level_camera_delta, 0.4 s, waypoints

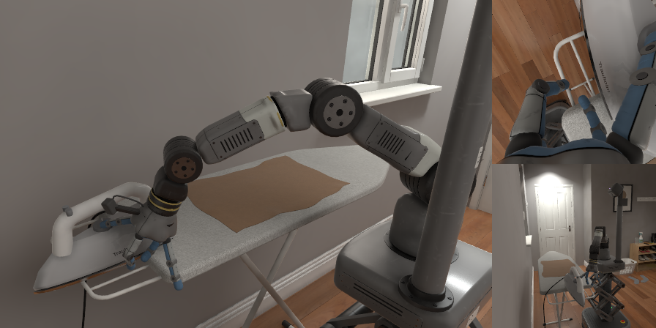R -188 452 634, -39 92 1, 41 16 90, 24, tips 0 -19 123, 100 0 105, 0 19 123, -95 0 110. Camera 1361, 1 36 93, 100 -4 0

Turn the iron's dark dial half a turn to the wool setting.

R495511499498499493501t500500500i470500519m500500500r499500499
